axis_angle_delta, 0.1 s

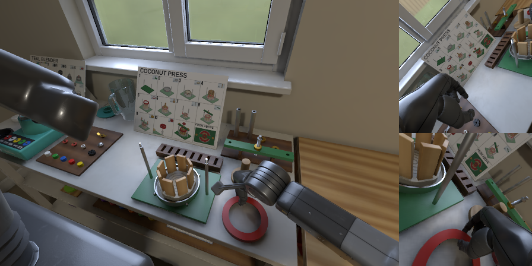R 443 -214 757, -8 -4 -100, 90 43 -9, 5, tips 15 32 124, 16 60 125, 6 44 72, -10 40 64, -21 39 57. L 410 330 955, 0 0 -100, -91 42 0, 14, tips 15 -26 124, 15 -67 126, 7 -43 74, -10 -40 66, -22 -39 59. Base. Camera 113 -221 1288, 71 29 -64, 35 -94 -4

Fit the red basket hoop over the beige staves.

right position: 0.0 0.0 0.6; gripper: 0.0; thumb: 0.3 2.6 -1.1; index: 0.5 -2.7 -1.2; middle: 0.0 0.0 -0.3; ring: 0.0 0.0 -0.3; little: 0.1 0.1 -0.2
left position: 0.0 0.0 0.0; thumb: 0.0 0.1 0.0; index: 0.0 0.0 0.0; middle: 0.0 0.0 -0.1; ring: 0.0 0.0 0.0; little: 0.1 0.0 -0.1
